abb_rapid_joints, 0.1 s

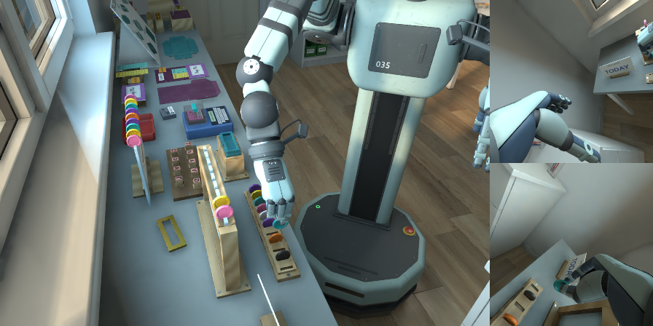R joints 128 -4 -12 82 -35 -8 -20, 627 -138 889, 5 3 -100, 81 59 6, 0, tips 13 33 104, 13 47 106, 5 37 56, -8 34 50. L joints 152 20 46 98 52 -18 -15, 545 137 1072, 0 0 -100, -100 0 0, 81, tips 13 10 103, 18 -89 104, 3 -89 105, -11 -90 102. Torso joints 645. Base. Camera 1090 1 1395, -72 -33 -62, -39 92 -3
T_ROB_R: MoveAbsJ [128.1,-3.8,-11.9,82.1,-34.6,-8.3,-19.6], vmax, fine, tool0;
T_ROB_R: g_MoveTo 0.0;
T_ROB_R: Set_thumb [12.7,33.4,104.2];
T_ROB_R: Set_index [13.5,46.7,105.5];
T_ROB_R: Set_middle [5.2,36.9,55.6];
T_ROB_R: Set_ring [-8.2,33.9,50.3];
T_ROB_L: MoveAbsJ [151.9,20.0,45.5,97.9,52.1,-18.4,-15.1], vmax, fine, tool0;
T_ROB_L: g_MoveTo 80.6;
T_ROB_L: Set_thumb [12.6,10.3,103.3];
T_ROB_L: Set_index [17.7,-89.0,104.3];
T_ROB_L: Set_middle [3.4,-89.5,105.3];
T_ROB_L: Set_ring [-10.6,-90.1,102.1];
Set_torso [645.4];
Set_base [0.0,0.0,0.0];

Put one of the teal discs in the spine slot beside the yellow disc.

T_ROB_R: MoveAbsJ [134.4,-1.9,-14.5,84.2,-37.9,-13.1,-19.9], vmax, fine, tool0;
T_ROB_R: Set_thumb [12.8,40.5,102.4];
T_ROB_R: Set_index [14.5,40.2,103.4];
T_ROB_R: Set_middle [5.2,36.8,55.3];
T_ROB_R: Set_ring [-8.2,33.9,49.2];
T_ROB_L: MoveAbsJ [151.9,19.9,45.6,97.9,52.1,-18.5,-15.1], vmax, fine, tool0;
